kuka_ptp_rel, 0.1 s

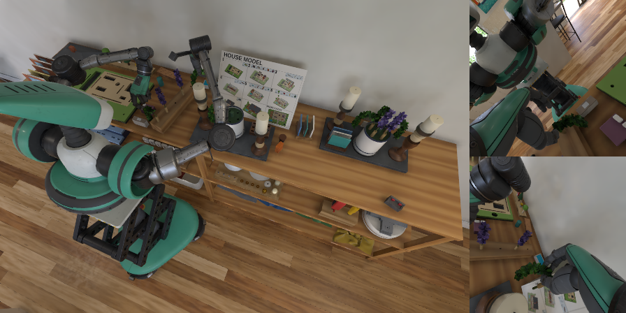R joints 106 50 -60 90 91 -85 -2, 579 -192 1092, 3 -4 -100, 74 67 0, 15, tips 16 40 124, 23 72 127, 4 69 127, -10 40 66, -21 39 60. L joints 113 20 -90 82 133 -113 -119, 423 36 974, -1 -5 -100, 99 -16 0, 44, tips 15 -17 124, 24 -77 125, 7 -76 125, -10 -40 66, -22 -39 59. Torso joints 174. Base. Camera -138 -660 1815, 45 20 -87, 37 -93 -2

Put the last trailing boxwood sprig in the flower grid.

R: PTP_REL {A1 0.05, A2 0.02, A3 0.03, A4 0.01, A5 0.03, A6 -0.04, A7 0.01}
R: GRIP(0.4)
L: PTP_REL {A1 -0.66, A2 0.26, A3 -0.68, A4 0.59, A5 -0.88, A6 1.18, A7 -0.28}
L: GRIP(44.3)
